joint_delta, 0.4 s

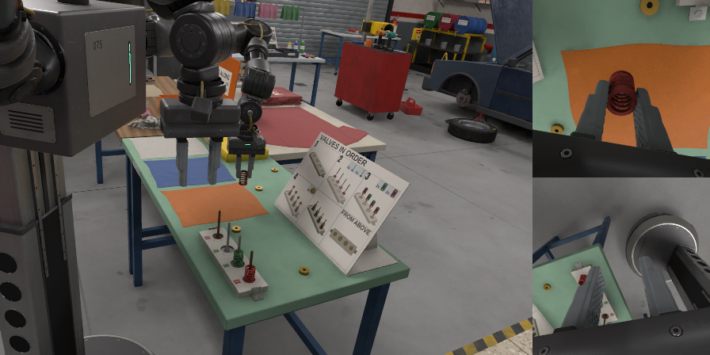R joints 139 41 -126 128 -68 28 -129, 419 -291 412, 0 0 -100, -87 -50 0, 36. L joints 94 48 -119 127 -67 -14 97, 389 315 157, 1 1 -100, -94 -35 -1, 25. Torso joints 847. Base. Camera 593 -883 697, -10 91 -41, 98 16 11

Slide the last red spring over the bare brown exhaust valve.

R503501500499498504498500 L486361518536487488617475 T498 B500500500
